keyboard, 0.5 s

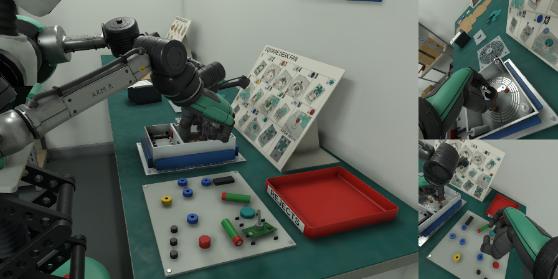R -6 268 582, -13 95 27, 91 1 41, 11, tips 17 29 106, 18 65 107, 7 43 74, -10 40 66, -22 39 60. L -15 381 869, 1 100 -1, 32 -1 -95, 15, tips 15 -26 124, 15 -67 125, 7 -45 63, -10 -43 56, -22 -42 51. Base. Camera 433, 1 42 91, 100 -2 0

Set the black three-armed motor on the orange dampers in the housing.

R> x1 L> f2 w1 x15
